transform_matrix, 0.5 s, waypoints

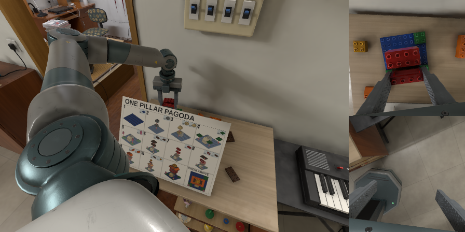R 432 -293 1104, 0 0 -100, 0 -100 0, 128. L 473 598 898, 0 0 -100, 68 -74 0, 63. Base. Head 52 45. Camera 103 65 1478, 43 56 -71, 79 -61 0
right matrix: 1.000 0.000 -0.002 0.432 0.000 -1.000 0.000 -0.293 -0.002 0.000 -1.000 1.104; gripper: 0.128
left matrix: 0.735 0.678 0.003 0.473 0.678 -0.735 -0.001 0.598 0.002 0.002 -1.000 0.898; gripper: 0.063
base: 0.000 0.000 0.000
head: 0.916 0.784

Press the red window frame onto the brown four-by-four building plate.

right matrix: 1.000 0.000 -0.003 0.431 0.000 -1.000 0.001 -0.294 -0.003 -0.001 -1.000 1.104
left matrix: 0.735 0.678 -0.003 0.473 0.678 -0.735 -0.005 0.600 -0.005 0.001 -1.000 0.887; gripper: 0.053
head: 0.915 0.783
